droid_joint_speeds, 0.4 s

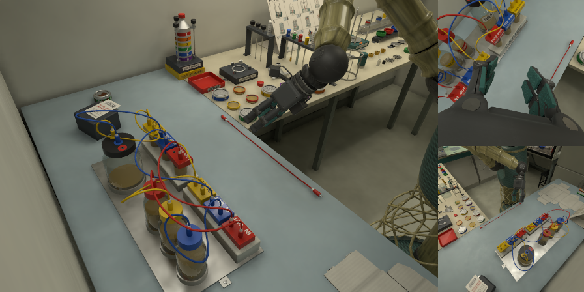R joints 140 29 52 119 84 70 131, 726 -103 234, 58 -23 -78, -65 -71 -27, 60. Torso joints 523. Camera 929 621 737, -10 -77 -63, -99 12 1

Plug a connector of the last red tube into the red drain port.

[-0.14, 0.06, 0.19, 0.15, 0.78, -0.01, 0.24, 0.46, 0.000]
